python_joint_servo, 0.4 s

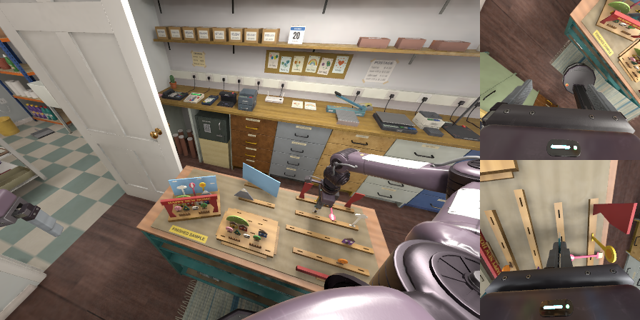R joints 79 82 -109 85 -60 1 -136, 371 -521 122, 1 -1 -100, 76 -65 1, 3. L joints -15 135 20 112 -70 39 134, 417 344 431, 0 0 -100, -1 -100 0, 110. Torso joints 895. Base. Head -22 42. Camera 119 -21 777, 69 -28 -66, -38 -93 0
right.servo_j([1.380, 1.436, -1.901, 1.491, -1.049, 0.015, -2.376])
right.gripper.move(0.003)
left.servo_j([-0.269, 2.362, 0.353, 1.963, -1.213, 0.677, 2.338])
left.gripper.move(0.110)
torso.move(0.895)
base.move(0.000, 0.000, 0.000)
head.move(-0.388, 0.735)

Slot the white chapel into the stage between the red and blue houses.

right.servo_j([1.464, 1.264, -1.972, 1.614, -1.071, -0.049, -2.105])
right.gripper.move(0.000)
left.servo_j([-0.265, 2.362, 0.353, 1.964, -1.215, 0.679, 2.338])
